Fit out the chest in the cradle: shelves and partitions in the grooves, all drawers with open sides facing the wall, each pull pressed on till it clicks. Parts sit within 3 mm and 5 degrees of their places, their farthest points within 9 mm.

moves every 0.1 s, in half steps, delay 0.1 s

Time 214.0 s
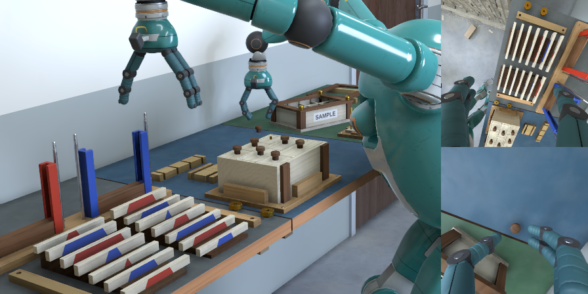C515 R524630828500600500401500516043t500470645i512530647m488530647e592542813 L469561582500600500408500538126t500575645i512426647m488426647e538530582

hold
hold
R500510500t500504500i500494499m500495500
R500520500
R500532500t500504501i500495500m500495500
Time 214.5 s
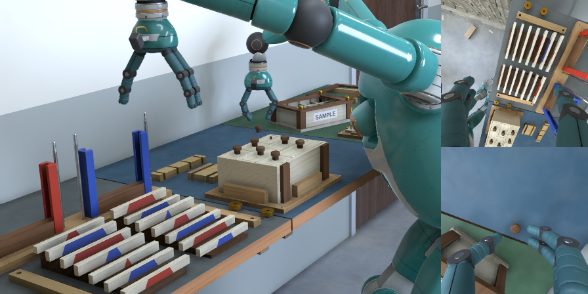C515 R525631828499600500401499516039t500472645i512528647m488528647e592542813 L469561582500600500408500538126t500575645i512426647m488426647e538530582

R498538501t500504500i500496500m500495500
R498532501t500505500i500496500m500495500
R500520500t500505500i500495500m500495500
Rt500505500i500495500m500495500
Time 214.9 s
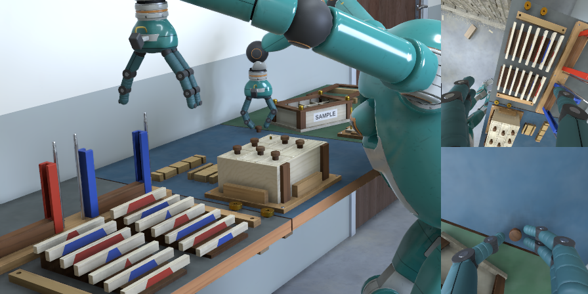C515 R524638828500600500401500516028t500477645i512522646m488522647e589544814 L469561582500600500408500538126t500575645i512426647m488426647e538530582

Rt500505500i500496500m500495500
R500500500t500505500i500495500m500495500
Rt500505500i500495500m500495500
Rt500505500i500495500m500495500
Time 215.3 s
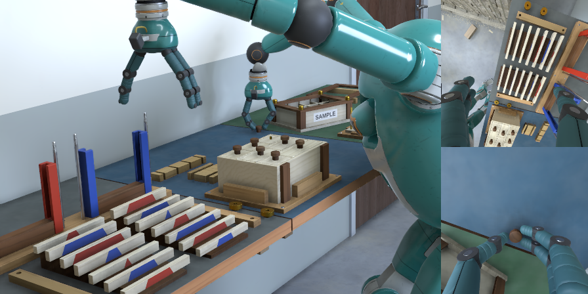C515 R524639828499600500401499516016t500483645i512517646m488516647e589544814 L469561582500600500408500538126t500575645i512426647m488426647e538530582

Rt500499500i500495500m500500499
Rt500503499i500498499m500497499
R500498500499500498500t500510496i500494497m500492497
R501490497t500515494i500492497m500490497
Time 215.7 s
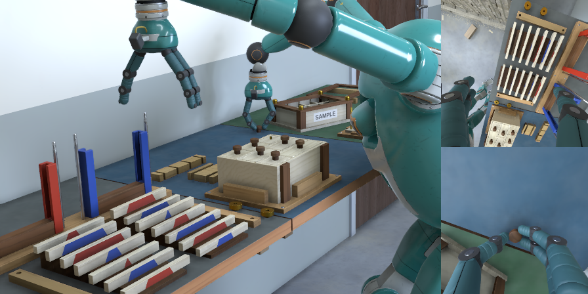C515 R525638828500600500401500516014t500484646i512514647m488515646e589544814 L469561582500600500408500538126t500575645i512426647m488426647e538530582

R500480491i500492497
R502474470i500491497m500490497
R501470443t500512495
R503468419
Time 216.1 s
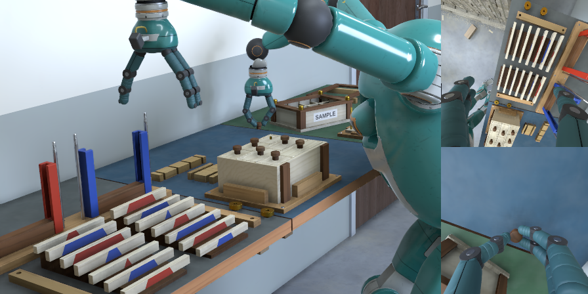C515 R525634823500600499401500516011t500486645i512514646m488515647e590543813 L469561582500600500408500538126t500575645i512426647m488426647e538530582

R503468403
R504470396501500502500
R503470394
R503470394500500500500
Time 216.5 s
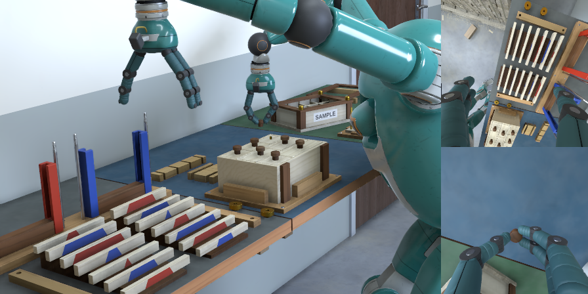C515 R525627802499600500401499516011t500486645i512514646m488514647e594540813 L469561582500600500408500538126t500575645i512426647m488426647e538530582

R503472394
R503474394
R505474393
R505474393500500500500
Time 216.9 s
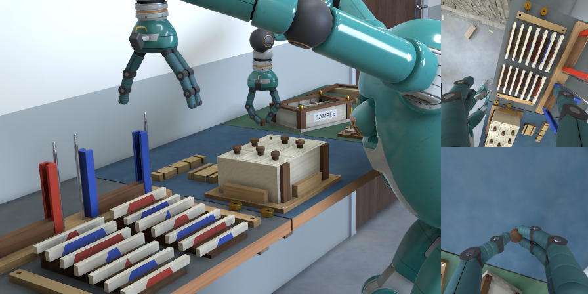C515 R526621780499600500401499516011t500486645i512514646m488514647e591540813 L469561582500600500408500538126t500575645i512426647m488426647e538530582

R503476394
R502476393498500501500
R503476394498500501500e421522483
R503476394e413518476
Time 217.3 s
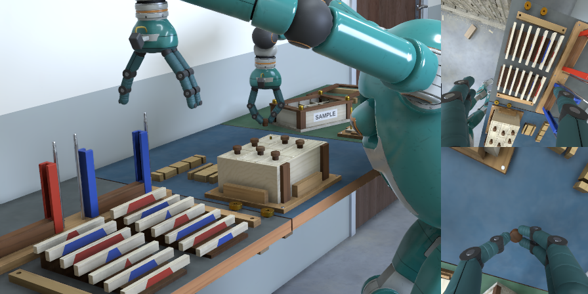C515 R527616756498600500401498516011t500486645i512514646m488514647e579546812 L469561582500600500408500538126t500575645i512426647m488426647e538530582

R502476393501500502500e403516466
R504480392
R502480393
R503480394498500501500
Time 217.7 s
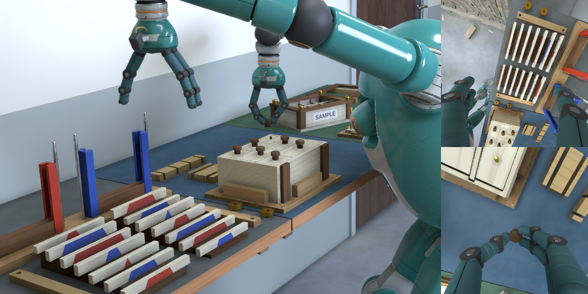C515 R527611733497600501401497516011t500486645i512514646m488514647e558549804 L469561582500600500408500538126t500575645i512426647m488426647e538530582

R504482396
R503486408
R501492425
R501500450
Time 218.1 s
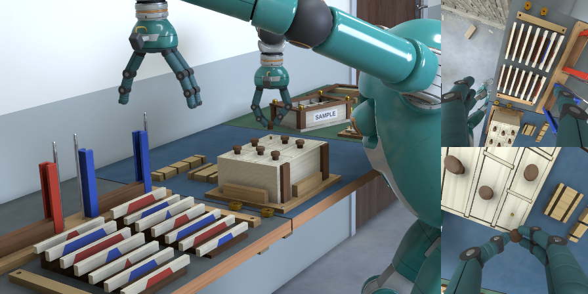C515 R528608713497600501401497516011t500486645i512514646m488514647e538552789 L469561582500600500408500538126t500575645i512426647m488426647e538530582

R501506472
R501506488
hold
R500500500
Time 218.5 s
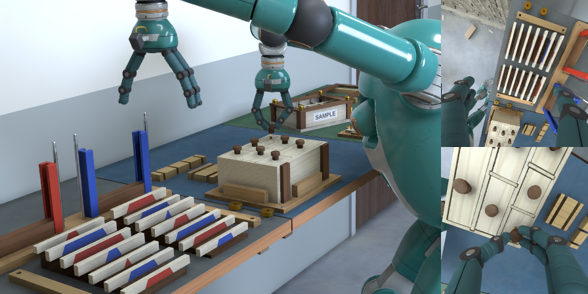C515 R528608707497600500401497516011t500486645i512514646m488514647e533553782 L469561582500600500408500538126t500575645i512426647m488426647e538530582

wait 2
R500502500
R497506499
R496510497501500497500
R497510499
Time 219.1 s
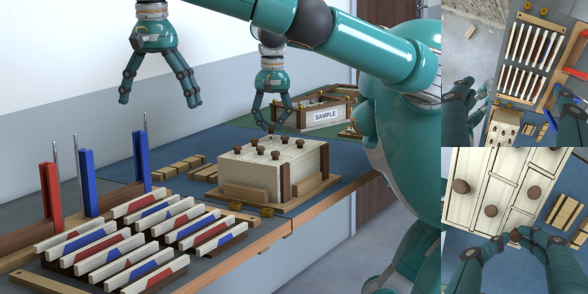C515 R528609707497600500401497516011t500486645i512514646m488514647e533553782 L469561582500600500408500538126t500575645i512426647m488426647e538530582

R500508500500500500500
R500508500
R500510500
R500508500
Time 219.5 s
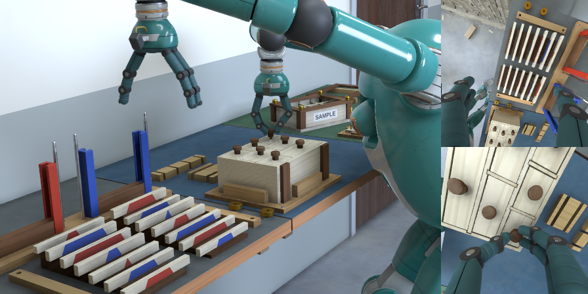C515 R528611707498600500401498516011t500486645i512514646m488514647e532554781 L469561582500600500408500538126t500575645i512426647m488426647e538530582

hold
hold
R500504500
R500508500t500517492i500486494m500485493
R500510500t500520490i500484493m500482492
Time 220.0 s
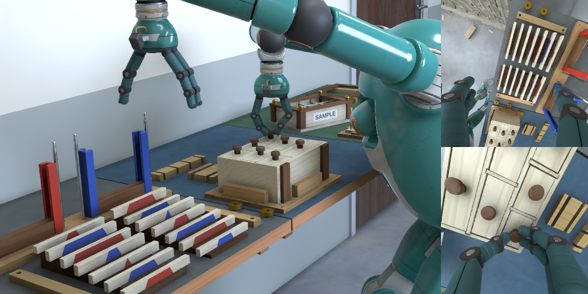C515 R528612707498600500401498516011t500486645i512514646m488514647e532555781 L469561582500600500408500538126t500575645i512426647m488426647e538530582

R500512500t500522489i500483492m500481491
R500514500t500524488i500481492m500480491
R500516500t500527485i500479490m500478489
Rt500528484i500478490m500477489
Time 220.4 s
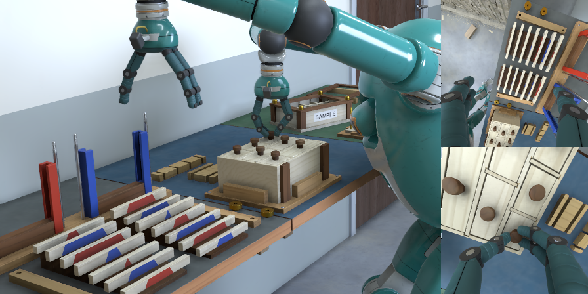C515 R528613707497600500401497516010t500486645i512513645m488513646e532556781 L469561582500600500408500538126t500575645i512426647m488426647e538530582

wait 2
R498506501t500514494i500489496m500488496
R498500501t500500501i500499500m500499500
R500498500t500499500i500501500m500501500
Rt500498500i500502500m500502500
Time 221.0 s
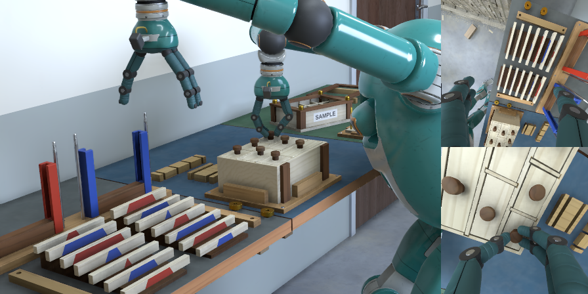C515 R528613707497600500401497516011t500485645i512513646m488514646e532556781 L469561582500600500408500538126t500575645i512426647m488426647e538530582

R500500500t500497499i500503499m500503499
R500498500t500492500i500508500m500508500
R500488500t500483500i500519500m500518500
R500474500t500480501i500521501m500520501e504476498
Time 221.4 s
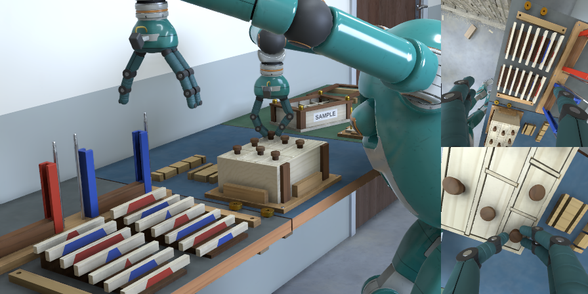C515 R528613707498600500401498516020t500481645i512518646m488518646e532556781 L469561582500600500408500538126t500575645i512426647m488426647e538530582

R499452498499500498500e504468495
R499434494i500507500m500507500
R495424487501500497500
R492422481500500496500
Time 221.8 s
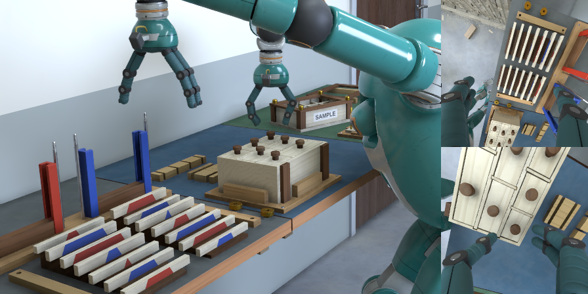C515 R528603706498600500401498516058t500462646i512537646m488537647e533550781 L469561582500600500408500538126t500575645i512426647m488426647e539529582

R493432479
R495448482
R495472487
R495490491
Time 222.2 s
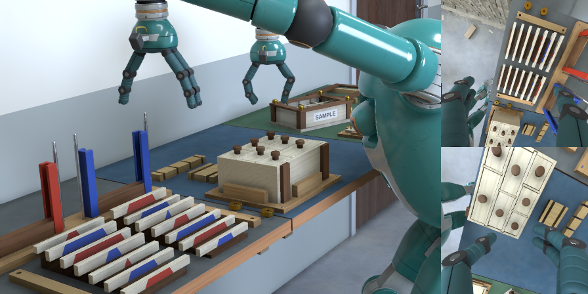C515 R526589702500600500401500516059t500461646i512538646m488538647e531543776 L469561582500600500407500538126t500575645i512426647m488426647e538529582

hold
hold
hold
hold
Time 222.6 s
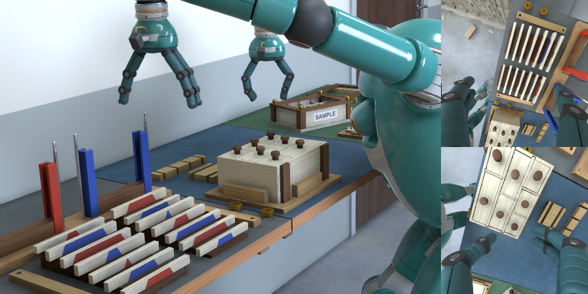C515 R526587701500600500401500516059t500461646i512538646m488538647e531543774 L469561582500600500408500538126t500575645i512426647m488426647e538529582

hold
hold
hold
hold
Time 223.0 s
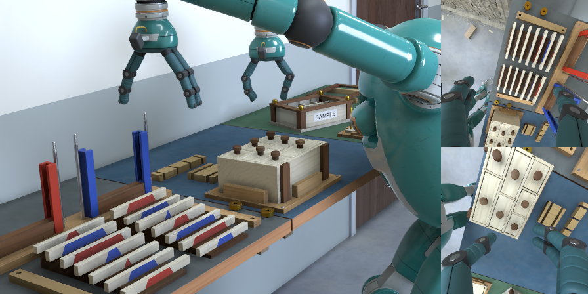C515 R526588701500600500401500516059t500461646i512538646m488538647e531543774 L469561582500600500408500538126t500575645i512426647m488426647e539529582

hold
hold
hold
hold
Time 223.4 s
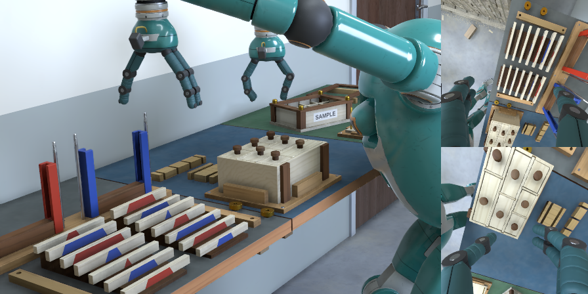C515 R526588701500600500401500516059t500461646i512538646m488538647e531543774 L469561582500600500408500538126t500575645i512426647m488426647e539529582

done
